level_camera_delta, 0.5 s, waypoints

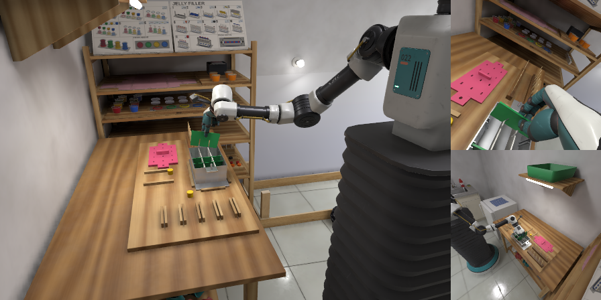R -90 454 1241, -21 98 2, -18 -6 98, 0, tips 15 40 124, 23 52 125, 6 53 125, -10 43 56, -21 40 53. Base. Camera 630, -1 39 92, 100 2 0

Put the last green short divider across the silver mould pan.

R499520500500500499500t502516494i499492497m499493496r500499500l501500500 B500500500
